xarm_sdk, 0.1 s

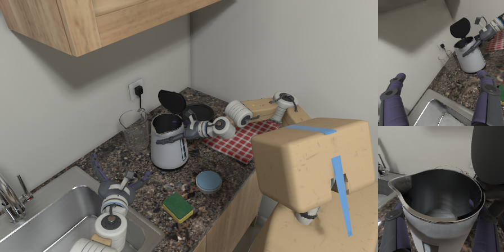R 590 -177 151, 91 25 -34, 27 -96 1, 120, tips 0 -69 148, 0 68 147. L 501 115 258, 69 -70 -17, -68 -55 -49, 126, tips 0 81 142, 0 -81 143. Camera 13 416 829, 49 -61 -62, -79 -61 -1
right.set_servo_cartesian([590.1, -177.0, 150.9, 179.1, -70.2, 16.2])
right.set_gripper_position(807)
right.move_thumb(0.0, -68.8, 147.6)
right.move_index(0.0, 67.5, 147.2)
left.set_servo_cartesian([501.1, 114.7, 257.9, -109.1, -58.9, -118.7])
left.set_gripper_position(850)
left.move_thumb(0.0, 81.4, 142.0)
left.move_index(0.0, -81.0, 142.6)

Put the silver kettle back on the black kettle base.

right.set_servo_cartesian([590.2, -176.8, 155.4, 179.3, -70.1, 16.1])
right.set_gripper_position(706)
right.move_thumb(0.0, -29.7, 151.2)
right.move_index(0.0, 4.5, 142.3)
left.set_servo_cartesian([501.1, 114.8, 257.9, -109.1, -58.9, -118.8])
left.move_index(0.0, -81.2, 142.0)
